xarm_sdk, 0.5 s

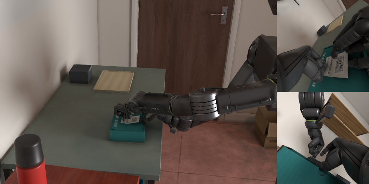R 609 -14 77, 91 4 -41, 41 -7 91, 12, tips 13 21 105, 13 53 106, 6 37 62, -8 34 55, -18 33 48. L 671 -7 63, 17 -21 -96, -60 76 -27, 0, tips 18 -37 68, 15 -39 104, 5 -37 63, -9 -34 56, -19 -32 50. Base. Camera 499 1276 787, 8 -91 -42, -100 -10 2
right.set_servo_cartesian([608.7, -14.0, 76.9, 114.1, -4.8, 90.3])
right.set_gripper_position(121)
right.move_thumb(12.6, 20.5, 104.8)
right.move_index(12.9, 52.6, 105.7)
right.move_middle(5.6, 36.6, 62.4)
right.move_ring(-8.5, 33.9, 55.2)
right.move_little(-18.0, 33.3, 48.2)
left.set_servo_cartesian([671.2, -7.0, 62.8, -164.4, 0.2, -141.7])
left.set_gripper_position(0)
left.move_thumb(17.9, -36.6, 67.6)
left.move_index(14.6, -39.5, 104.4)
left.move_middle(5.0, -36.7, 62.7)
left.move_ring(-8.6, -33.9, 55.7)
left.move_little(-18.6, -32.4, 50.3)
base.move(0.0, 0.0, 0.0)

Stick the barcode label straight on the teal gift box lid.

right.set_servo_cartesian([606.2, -13.5, 75.9, 114.2, -4.8, 90.3])
right.set_gripper_position(113)
right.move_thumb(13.1, 21.7, 104.6)
right.move_index(12.8, 52.7, 105.6)
right.move_middle(5.5, 36.7, 62.5)
right.move_little(-18.2, 33.3, 49.8)
left.set_servo_cartesian([671.3, -7.3, 54.7, -164.9, 0.2, -141.7])
left.move_thumb(18.1, -37.3, 67.6)
left.move_index(13.6, -46.5, 106.4)
left.move_middle(5.1, -36.7, 62.6)
left.move_ring(-8.6, -34.0, 56.0)
left.move_little(-18.5, -32.4, 50.2)
base.move(-0.2, 0.2, 0.0)
